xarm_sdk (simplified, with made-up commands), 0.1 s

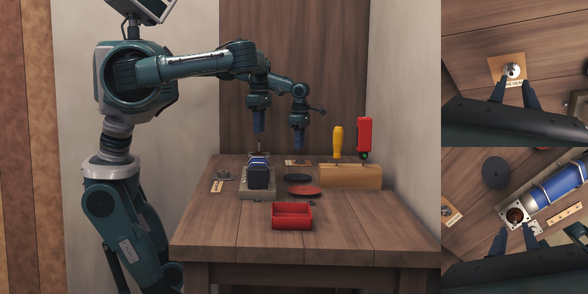R 435 61 170, 0 0 -100, -47 -88 -1, 32. L 609 267 75, 0 0 -100, -47 -88 0, 32. Base. Camera 261 -1748 448, 2 98 -18, 100 -2 0
right.set_servo_cartesian([434.7, 60.7, 169.6, -179.7, 0.0, -28.1])
right.set_gripper_position(246)
left.set_servo_cartesian([608.5, 267.0, 75.1, 179.7, 0.0, -28.1])
left.set_gripper_position(247)
base.move(0.0, 0.0, 0.0)

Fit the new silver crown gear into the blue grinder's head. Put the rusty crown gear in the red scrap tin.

right.set_servo_cartesian([434.6, 59.6, 155.6, -179.3, 0.2, -28.1])
right.set_gripper_position(199)
left.set_servo_cartesian([610.6, 269.9, 63.1, 179.7, 0.0, -28.1])
base.move(0.1, 0.0, 0.0)
